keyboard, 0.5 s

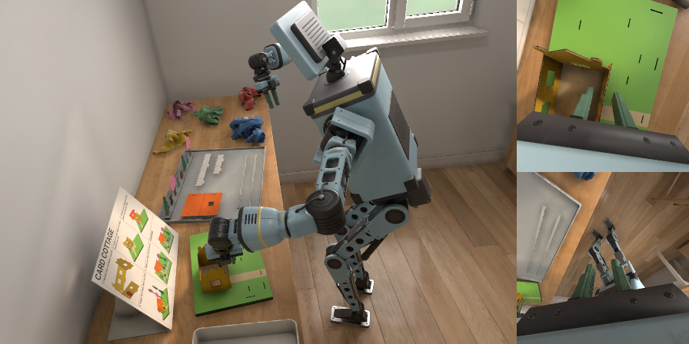R -4 794 1695, 27 93 -26, 70 0 71, 30. L -203 976 910, -8 94 33, 98 1 20, 35. Base. Camera 1036, -6 57 82, 100 10 0

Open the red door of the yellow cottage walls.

L> d4 r6 s13 k8 e1 l9 z20
